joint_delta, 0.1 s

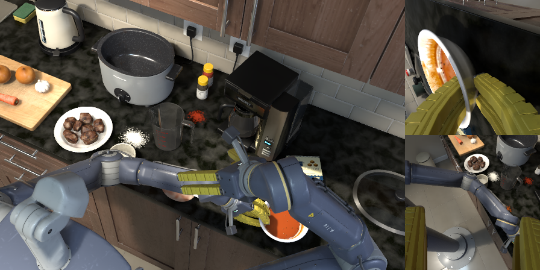R joints 93 48 -17 129 -93 118 2, 320 -195 523, 24 71 -66, 87 -46 -18, 110. L joints 56 -3 -77 89 -155 62 -90, 532 -328 31, 26 -73 -63, -21 59 -78, 4. Camera -181 -391 1365, 55 24 -80, 45 -89 5

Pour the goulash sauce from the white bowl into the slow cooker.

L495505510513496488506496
